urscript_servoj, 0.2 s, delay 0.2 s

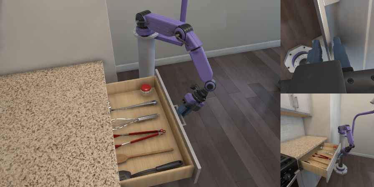R joints -30 -41 78 61 -37 64 50, 367 431 41, 42 -43 -80, 56 -56 60, 25. Camera 1056 674 882, -59 -41 -69, -54 84 -4
servoj([-0.5180, -0.7189, 1.3666, 1.0705, -0.6434, 1.1231, 0.8640])
rq_move(188)

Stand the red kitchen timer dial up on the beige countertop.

servoj([-0.5160, -0.7349, 1.3333, 1.0934, -0.6357, 1.1251, 0.8690])
rq_move(187)
